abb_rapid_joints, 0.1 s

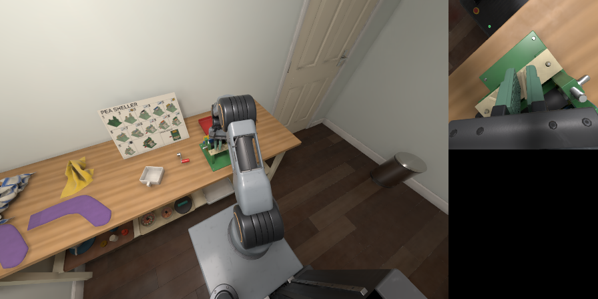R joints 15 47 84 9 78 13, 492 -84 128, -43 26 -86, 52 85 0, 12. Torso joints 584. Base. Camera 8 131 756, 56 -29 -78, -46 -89 0
MoveAbsJ [14.6,47.0,84.3,8.7,77.9,12.6], vmax, fine, tool0;
g_MoveTo 12.1;
Set_torso [584.2];
Set_base [0.0,0.0,0.0];

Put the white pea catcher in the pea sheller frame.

MoveAbsJ [14.3,43.6,84.5,8.7,81.1,13.3], vmax, fine, tool0;
